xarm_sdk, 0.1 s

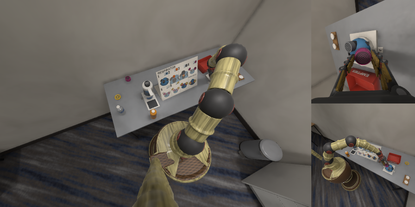R 554 -579 95, 6 -57 -82, -8 81 -58, 56. Base. Camera 33 175 935, 40 -10 -91, -25 -97 0
arm.set_servo_cartesian([553.6, -579.4, 94.6, -144.8, 0.1, -174.2])
arm.set_gripper_position(358)
base.move(0.0, 0.0, 0.0)

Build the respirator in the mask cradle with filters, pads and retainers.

arm.set_servo_cartesian([554.5, -580.0, 94.5, -145.1, -0.1, -173.9])
arm.set_gripper_position(298)
base.move(0.1, -0.2, 0.0)
